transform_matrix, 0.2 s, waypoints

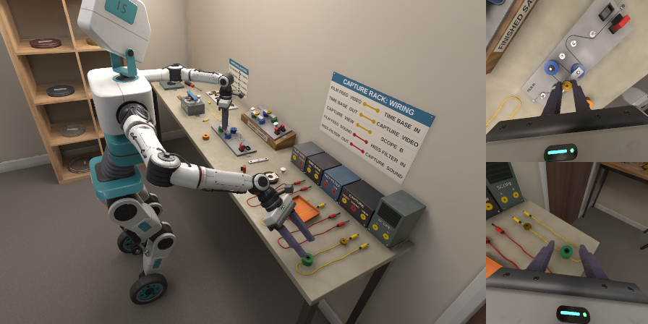R 432 -807 69, 38 -67 -63, -87 -49 0, 64. L 546 41 68, 0 0 -100, -62 -78 0, 25. Base. Camera -90 -1221 818, 43 70 -57, 87 -48 7
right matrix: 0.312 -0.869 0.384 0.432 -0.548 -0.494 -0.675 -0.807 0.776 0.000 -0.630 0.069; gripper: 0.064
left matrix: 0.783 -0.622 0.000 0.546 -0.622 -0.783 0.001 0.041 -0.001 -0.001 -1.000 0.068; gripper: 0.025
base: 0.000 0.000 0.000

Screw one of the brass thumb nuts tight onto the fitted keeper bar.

right matrix: 0.311 -0.869 0.384 0.432 -0.548 -0.494 -0.675 -0.806 0.776 0.000 -0.630 0.069
left matrix: 0.784 -0.620 0.000 0.546 -0.620 -0.784 0.001 0.041 -0.001 -0.001 -1.000 0.069; gripper: 0.040
